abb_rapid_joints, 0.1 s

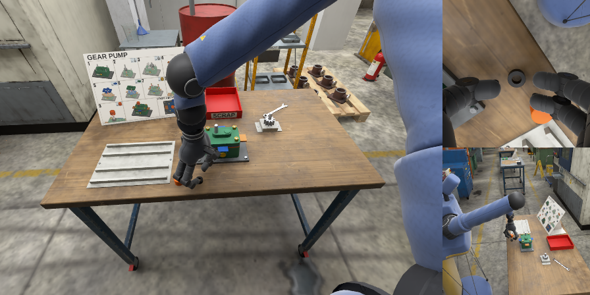R joints 118 21 -122 128 -58 9 61, 567 -36 34, 0 0 -100, -66 75 0, 36, tips 0 -30 159, 15 28 160, -15 28 160. Torso joints 650. Base. Head -12 45. Camera 136 -21 588, 69 -15 -71, -21 -98 0
MoveAbsJ [118.5,20.6,-122.2,127.7,-57.5,8.6,60.6], vmax, fine, tool0;
g_MoveTo 36.2;
Set_thumb [0.0,-30.4,158.8];
Set_index [15.2,28.5,159.7];
Set_middle [-15.2,28.2,160.0];
Set_torso [649.6];
Set_base [0.0,0.0,0.0];
Set_head [-12.2,44.6];

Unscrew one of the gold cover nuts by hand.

MoveAbsJ [119.7,20.9,-121.5,127.9,-57.9,10.1,60.8], vmax, fine, tool0;
g_MoveTo 51.8;
Set_thumb [0.0,-38.9,164.3];
Set_index [15.2,41.0,169.7];
Set_middle [-15.2,40.8,170.0];
Set_base [0.0,0.2,0.0];
